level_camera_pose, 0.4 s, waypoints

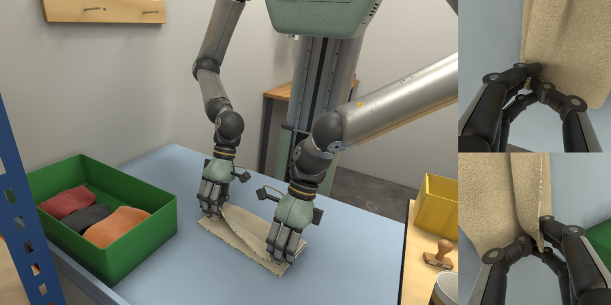R -18 474 605, -14 93 -34, -63 -35 -70, 0, tips 0 -1 142, 23 -2 143, 0 14 148, -23 -3 143. L 144 474 460, -17 96 -21, 56 27 79, 0, tips 0 2 142, 23 1 143, 0 -13 149, -23 2 144. Base. Camera 506, 2 44 90, 100 -5 0
R495618401486593466437465430000t500500500i500500500m500500500r500500500 L536618365483596479556527579000t500500500i500500500m500500500r500500500 B500500500

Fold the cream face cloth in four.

Rt500504498i500503501m500489496r500504501 L536619365483596479556527579000t500495498i500498502m500512495r500497500
